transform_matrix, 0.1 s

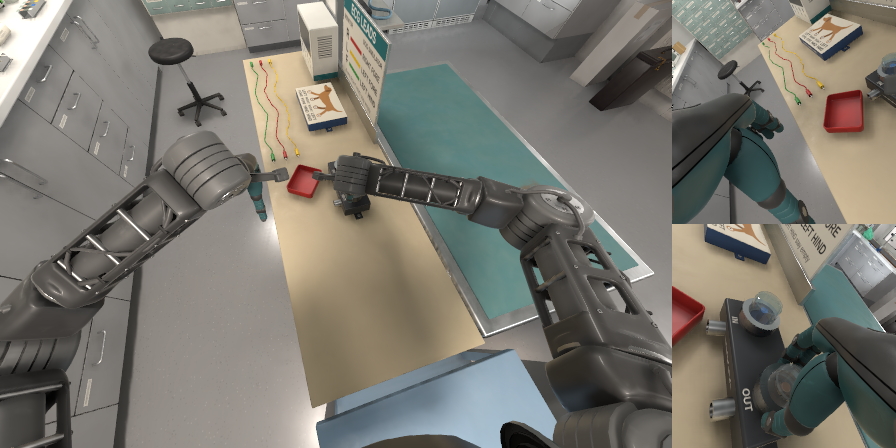R 595 -189 63, 0 0 -100, 80 -60 0, 51, tips 16 14 124, 24 80 125, 6 80 125, -10 40 64. L 547 62 212, 0 0 -100, -100 0 0, 96, tips 15 12 123, 21 -106 124, 4 -106 125, -13 -107 122. Camera 221 -18 623, 44 -13 -89, -29 -96 0
right matrix: 0.601 0.799 0.005 0.595 0.799 -0.601 0.002 -0.189 0.004 0.003 -1.000 0.063; gripper: 0.051; thumb: 0.016 0.014 0.124; index: 0.024 0.080 0.125; middle: 0.006 0.080 0.125; ring: -0.010 0.040 0.064
left matrix: 0.000 -1.000 -0.001 0.547 -1.000 0.000 -0.001 0.062 0.001 0.001 -1.000 0.212; gripper: 0.096; thumb: 0.015 0.012 0.123; index: 0.021 -0.106 0.124; middle: 0.004 -0.106 0.125; ring: -0.013 -0.107 0.122

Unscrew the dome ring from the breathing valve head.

right matrix: 0.155 0.988 0.003 0.595 0.988 -0.155 0.004 -0.189 0.004 0.003 -1.000 0.064; gripper: 0.036; thumb: 0.018 0.058 0.110; index: 0.022 0.056 0.120; middle: 0.006 0.056 0.118; ring: -0.010 0.040 0.061
left matrix: 0.001 -1.000 0.000 0.548 -1.000 -0.001 0.000 0.062 0.000 0.000 -1.000 0.213
